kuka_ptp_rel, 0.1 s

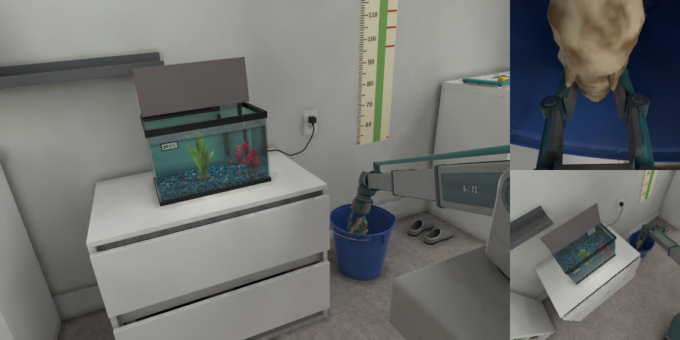R joints 22 67 293 288 17 -80 33, 918 -286 218, -8 35 -93, -88 -47 -10, 35. Torso joints 345. Camera -176 530 1061, 88 -30 -37, -35 -93 -8

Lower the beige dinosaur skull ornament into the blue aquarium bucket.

GRIP(19.5)
SET_torso({t1 -10.0})
